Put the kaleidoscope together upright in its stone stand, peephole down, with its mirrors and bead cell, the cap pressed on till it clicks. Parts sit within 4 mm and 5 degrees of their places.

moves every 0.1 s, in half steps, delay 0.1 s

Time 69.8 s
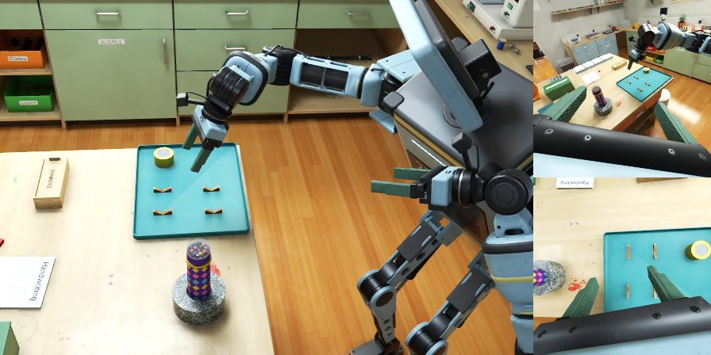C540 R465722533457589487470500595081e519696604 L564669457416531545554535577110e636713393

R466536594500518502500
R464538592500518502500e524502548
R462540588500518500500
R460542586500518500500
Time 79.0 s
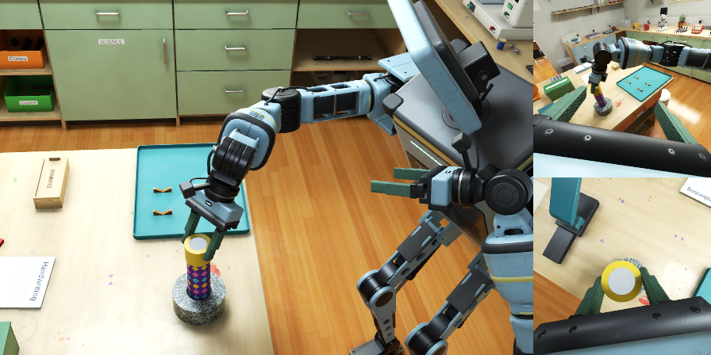C540 R476723457468588465426500567055e520693546 L564669457416531545554535577110e635713393

R500508500
R502508500
hold
R500502500500500500534
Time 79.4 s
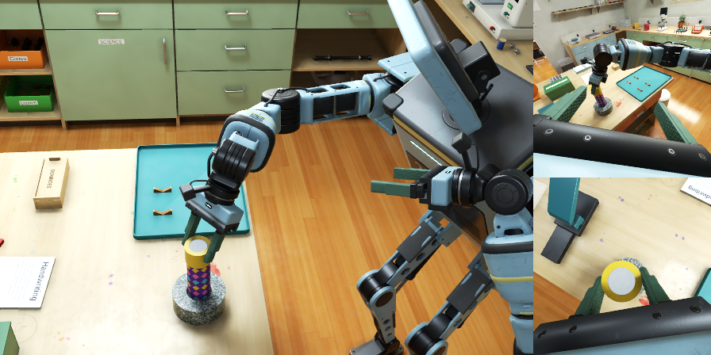C540 R476725457468588465426500567055e520694546 L564669457416531545554535577110e635713393

hold
hold
hold
hold
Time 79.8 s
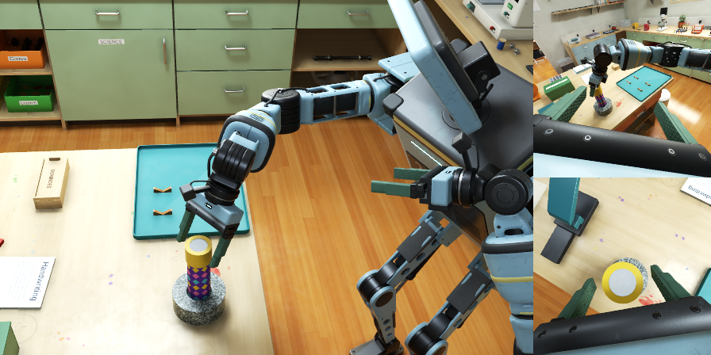C540 R476725457468588465426500567089e520694546 L564669457416531545554535577110e635713393

hold
R500498500
R502492500
R502480502
R504462504
R506444508
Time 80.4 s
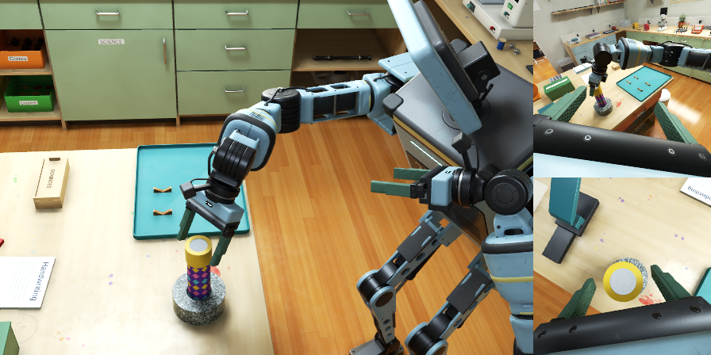C540 R476723457468588465426500567089e520693546 L564669457416531545554535577110e635713393

R510428512
R512420516e502456508
R514424516e502454508
R514438516
